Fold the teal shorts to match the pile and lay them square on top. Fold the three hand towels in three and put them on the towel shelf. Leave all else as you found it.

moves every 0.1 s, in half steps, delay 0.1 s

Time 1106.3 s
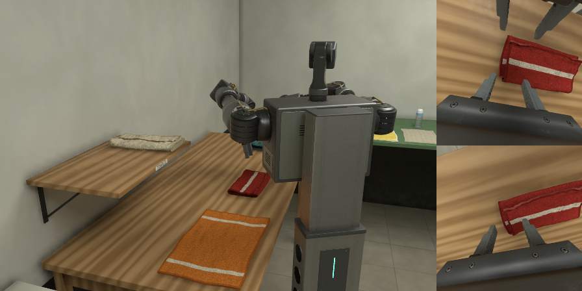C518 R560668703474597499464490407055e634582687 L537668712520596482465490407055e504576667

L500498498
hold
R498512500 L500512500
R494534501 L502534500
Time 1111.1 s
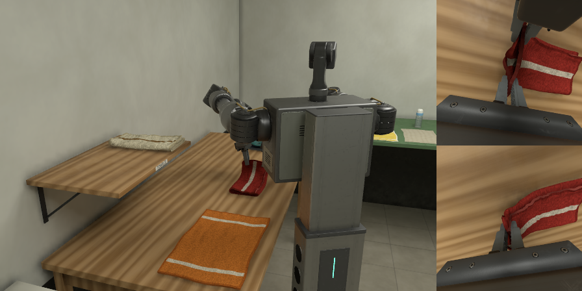C518 R554675697473596499464489407009e629588686 L534675705519596482465489407009e496580666

hold
R501486496501500498500 L501486496502500500500
R502462491505498497500 L501460489506500499500
R501440487509498496500 L500438485510498498500
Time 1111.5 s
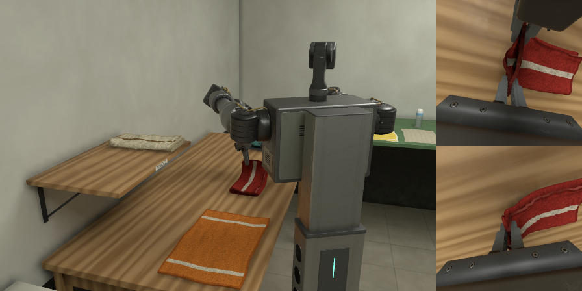C518 R554673697474596500464490407009e629585686 L534674705519597483465490407009e493577665

R502430483511498495500 L499430482509498496500
R502430483509496496500 L501430481509498496500
R502432485509496496500 L502432483509498496500
R503434487509498496500e493442489 L502434483509498496500
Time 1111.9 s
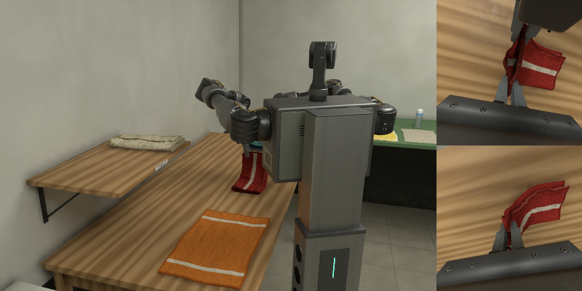C518 R554659694476597506466497406009e629575685 L534660701522597490466498406009e484568660

R502434485509498496500e493440487 L502434483509498496500
R502436485511496495500 L502432483509498496500
R507438486511494495500 L506436482512496497500
R509440487513492495500 L510440483514492497500
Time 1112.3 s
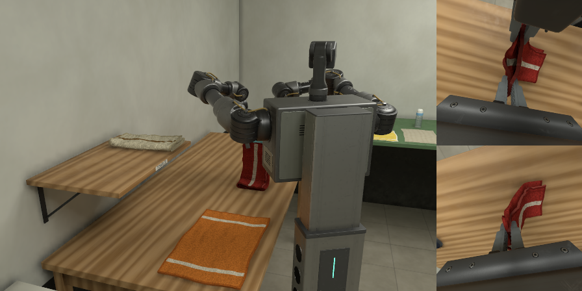C518 R555646691479597512468505405008e629563682 L535646698524597497468505405009e477561654

R512442489514492497500 L510442483514492497500
R511442487514492497500e505442480 L510442483513492495500
R512442489514492497500e503430472 L510440481513492495500
R511442487513492495500e502428468 L510442481514492497500
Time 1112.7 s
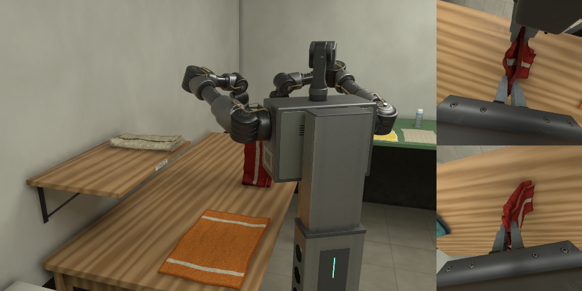C518 R557634689480596520473514405008e630552678 L537634694527596507473515405009e471555648

R511440487513492495500e503436470 L508440483514492497500
R511440487514492497500 L510442483514492497500
R512440489514490497500e507446469 L510440483514492497500e486464469
R512446489514490497500e507440463 L510446481514492497500e488466470
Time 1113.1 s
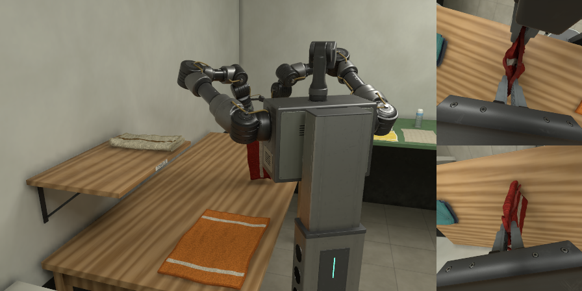C518 R559621686481594529480525405008e631540672 L539621690528594519480525405009e468548642

R513450486514492497500e507440461 L512450481514492497500
R514454482514492497500e510452466 L513454478512492497500
R514458482512492497500e512462472 L513458476512492499500
R514458484512492499500 L513458478512492499500
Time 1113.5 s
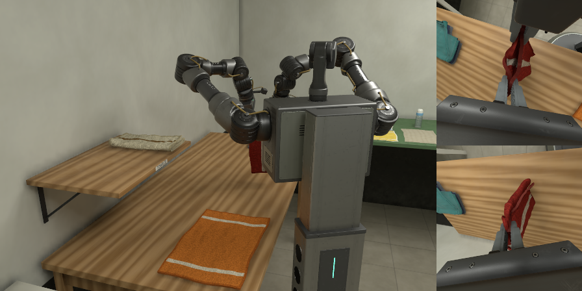C518 R562612683481592535486533407008e633530666 L541612686529592528485533407009e467542637

R514456484512492499500 L515458478512494499500
R514458482514492497500 L515456478512494497500
R514458482514492497500 L513456476514492497500
R509466485510494498500 L510464481512492497500
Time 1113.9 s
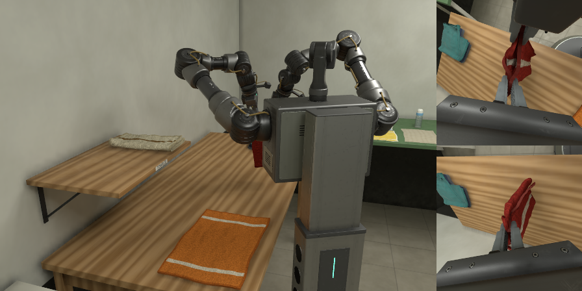C518 R565604680480589542491541409008e636523660 L544603682528589537490541409009e467537633

R504482493
R502496500502500500500
hold
hold
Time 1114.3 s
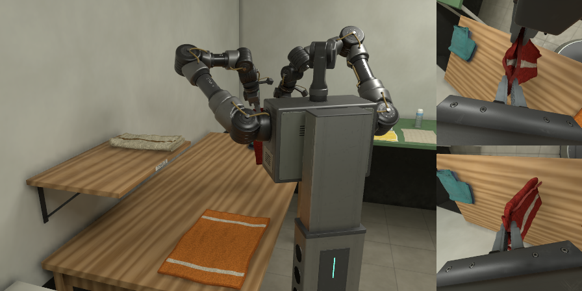C518 R566600678480587545493544410008e636521659 L545600680528587540492544411009e467535632

hold
hold
R502498500 L501498498
R502498500 L501498498
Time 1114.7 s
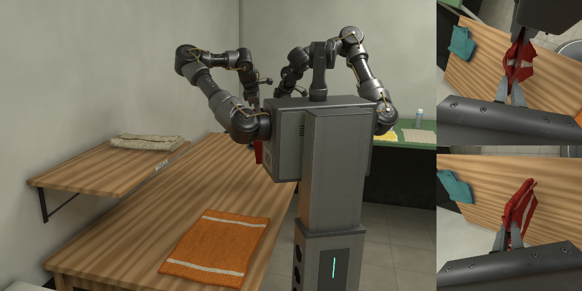C518 R565600678480587545493544411008e636521659 L545600680528587540492544411009e467535632

hold
hold
hold
R500496500 L500496500
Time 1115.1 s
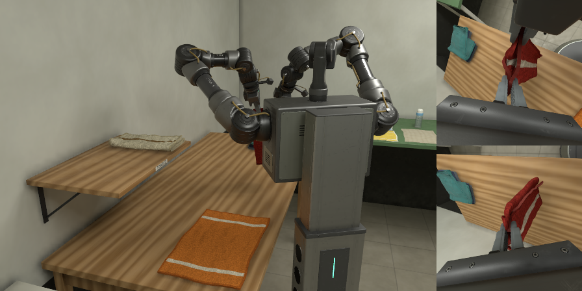C518 R566600678480587544493544410008e636521659 L545600680528587540492544410009e467535632

R500486500e501484498 L500486500e501482498
R502472500e502468500 L500472500e501468498
R502458500e502456500 L500456500e500456500
R501448498e503452497 L500446498e500452498
